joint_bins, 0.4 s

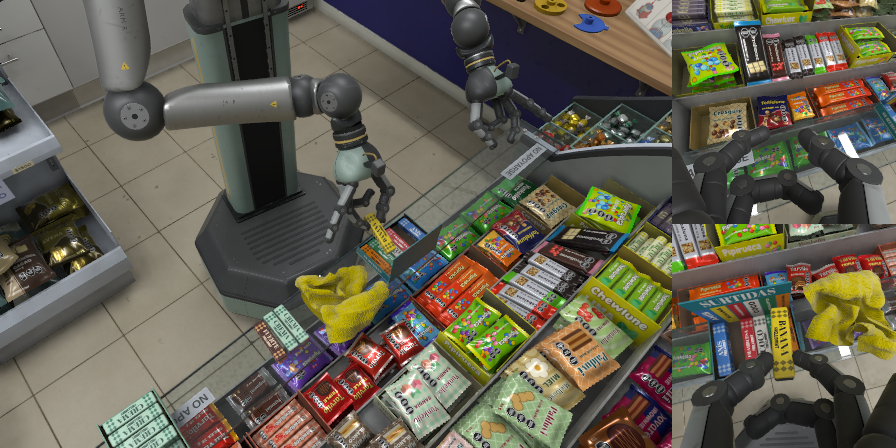R joints 25 19 -79 103 49 -81 119, 484 -8 93, 57 -1 -82, 2 -100 3, 15, tips 0 -18 145, 23 104 128, 0 15 147, -23 -22 97. L joints -35 37 3 121 -11 -29 128, 458 326 121, 78 -11 -61, -14 -99 0, 27, tips 0 23 145, 23 -104 128, 0 -21 147, -23 22 98. Torso joints 797. Base. Camera 935 -373 845, -51 32 -80, 51 86 2

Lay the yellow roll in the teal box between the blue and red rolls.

108 103 154 109 98 147 113 1 128 128 128 128 128 128 128 128 128 128 128 128 128 128 128 128 128 128 128 55 128 128 128 128 128 128 128 128 128 128 128 128 128 128 128 128
